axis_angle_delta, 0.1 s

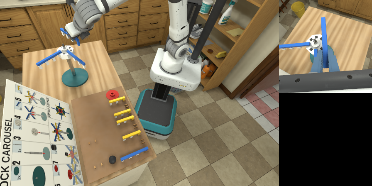R 363 -492 1184, -24 -62 -75, -93 36 0, 11. Base. Camera 892 -51 1605, -60 -10 -80, -28 96 9

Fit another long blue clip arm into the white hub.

position: -0.4 -1.9 -0.2; rotation: -0.80 0.12 0.58 0.2; gripper: 0.0
base: 0.0 0.0 0.0
